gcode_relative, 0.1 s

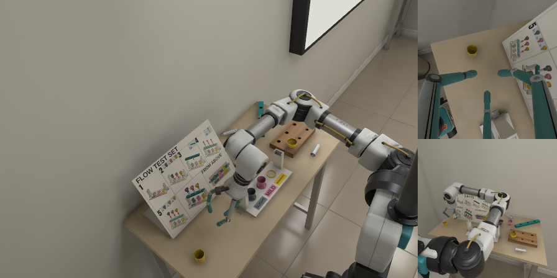R 514 168 149, 32 32 -89, 59 -80 -8, 52, tips 0 -32 199, 28 16 199, -28 16 199. Base. Camera 106 629 1133, 47 -54 -69, -82 -57 -11

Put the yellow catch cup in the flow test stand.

G91 G1 X2.3 Y21.3 Z-11.8 A-0.1 B-0.8 C0.6 S52.0
